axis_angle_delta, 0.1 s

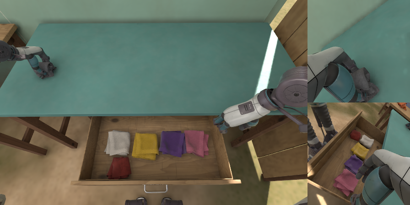R 379 -306 887, 1 -25 -97, 1 97 -25, 43, tips 21 26 153, 30 90 154, 6 90 154. L 736 580 827, -3 0 -100, -100 2 3, 25, tips 22 -32 153, 30 -75 154, 6 -79 154. Base. Head 0 60. Camera 174 0 1440, 50 0 -87, 0 -100 0

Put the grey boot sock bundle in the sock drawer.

right position: 0.0 0.0 0.0; gripper: 4.3; thumb: 0.0 -0.1 0.0; index: 0.0 0.0 0.0
left position: -0.1 0.0 0.4; rotation: -0.37 0.91 0.16 0.1; gripper: 0.9; thumb: 0.0 -0.6 -0.1; index: 0.0 0.4 -0.1; middle: 0.0 0.2 -0.1
base: 0.0 0.0 0.0
head: 0.0 0.2
